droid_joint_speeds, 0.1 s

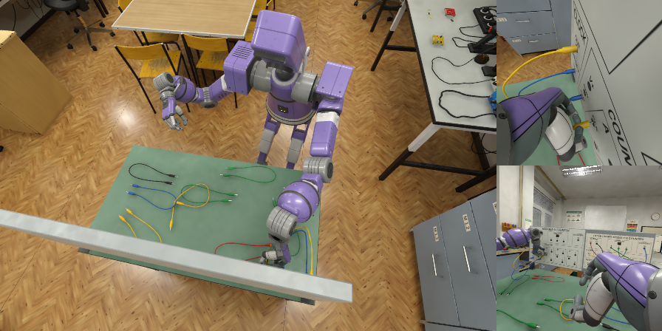R joints 24 39 52 121 99 -90 2, 373 -334 233, 22 62 -75, 89 20 42, 10, tips 18 29 106, 18 65 108, 6 43 74, -10 40 66. L joints 96 11 -26 52 22 -98 132, 731 187 164, 57 -45 -69, 18 -74 64, 1, tips 17 -35 106, 18 -55 109, 6 -46 62, -10 -43 56. Torso joints 432. Base. Camera 825 204 1018, -43 -23 -87, -41 91 -4

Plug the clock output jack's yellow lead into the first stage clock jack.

[0.00, 0.00, -0.01, 0.00, -0.01, 0.00, 0.00, 0.90, 0.000, 0.000, 0.000, 0.000, 0.000, 0.000, 0.000, 0.000, 0.000, 0.000, 0.000, 0.000, 0.04, -0.02, -0.03, -0.11, -0.06, 0.11, 0.02, 1.00, 0.007, -0.021, -0.021, 0.010, 0.020, -0.025, 0.000, 0.000, 0.000, 0.000, 0.000, 0.000, 0.000, 0.000, 0.000, 0.00]
